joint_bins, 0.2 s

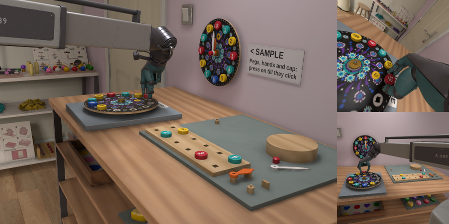R joints -16 83 277 35 -67 -67, 784 320 67, -2 2 -100, 27 96 1, 36, tips 15 22 122, 24 73 123, 6 73 123, -8 30 74, -18 31 65. Torso joints 705. Base. Camera 137 -738 350, 55 79 -27, 82 -57 2

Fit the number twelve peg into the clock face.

128 130 128 128 127 129 120 128 124 128 128 132 128 128 132 128 128 129 130 128 128 129 128 128 128 128
